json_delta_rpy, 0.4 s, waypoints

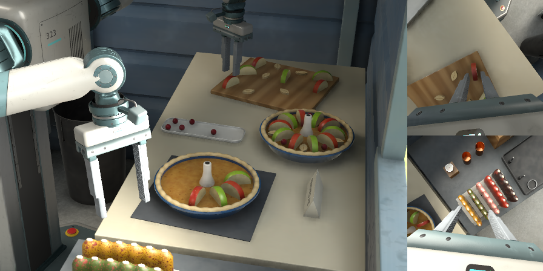R 577 -453 219, 15 -9 -99, -50 -87 0, 80. L 396 488 70, -1 0 -100, -93 36 1, 34. Base. Camera 1140 -1304 958, -37 78 -51, 90 43 1

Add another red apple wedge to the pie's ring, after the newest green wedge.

{"right": {"position": {"x": -0.2, "y": 0.2, "z": 0.2}}, "left": {"position": {"x": 1.2, "y": -1.8, "z": -30.8}, "rotation": {"roll": 0.0, "pitch": 0.1, "yaw": 0.5}}}
